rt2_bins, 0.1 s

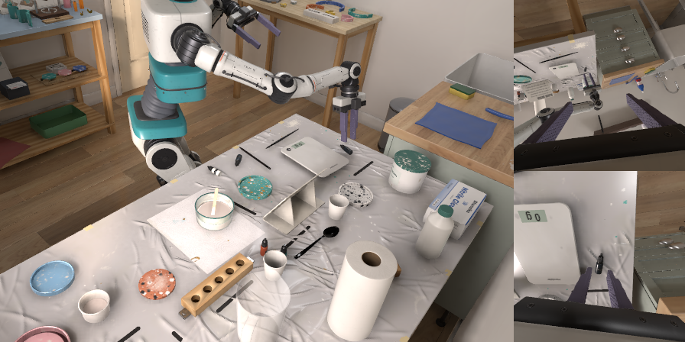R 624 -371 64, 6 -25 -97, 97 22 0, 36. L 424 45 313, 55 -75 -37, 83 54 14, 128. Base. Camera -243 -1517 903, 32 74 -60, 94 -34 8

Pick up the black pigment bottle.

0 128 128 126 128 128 128 183 128 128 128 128 128 128 0 128 128 128
